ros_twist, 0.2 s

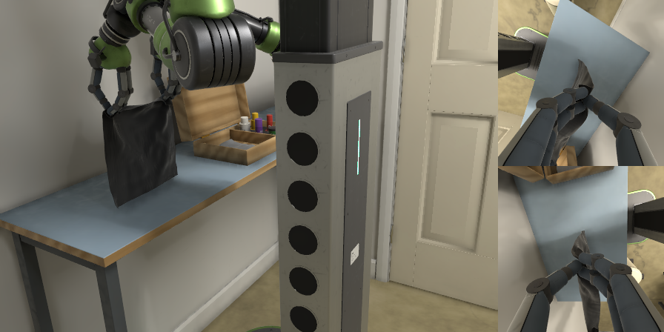R 335 -16 241, 13 -1 -99, -99 7 -13, 0, tips 0 -7 146, 12 5 147, -12 2 146. L 322 168 244, 9 1 -100, 93 35 9, 0, tips 0 11 145, 12 1 146, -12 1 146. Base. Camera -485 834 443, 53 -78 -33, -83 -55 -4

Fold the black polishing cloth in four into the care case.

right_twist: {linear: {x: -0.038, y: -0.106, z: 0.055}, angular: {x: 0.02, y: -0.02, z: -0.21}}
right_gripper: {position: 0.000}
right_thumb: {thumb_x: 0.000, thumb_y: 0.000, thumb_z: 0.000}
right_index: {index_x: 0.000, index_y: 0.000, index_z: 0.000}
right_middle: {middle_x: 0.000, middle_y: 0.000, middle_z: 0.000}
left_twist: {linear: {x: -0.024, y: -0.087, z: 0.050}, angular: {x: 0.06, y: -0.09, z: -0.21}}
left_gripper: {position: 0.000}
left_thumb: {thumb_x: 0.000, thumb_y: 0.000, thumb_z: 0.000}
left_index: {index_x: 0.000, index_y: 0.000, index_z: 0.000}
left_middle: {middle_x: 0.000, middle_y: 0.000, middle_z: 0.000}
cmd_vel: {linear: {x: 0.000, y: 0.000}, angular: {z: 0.00}}
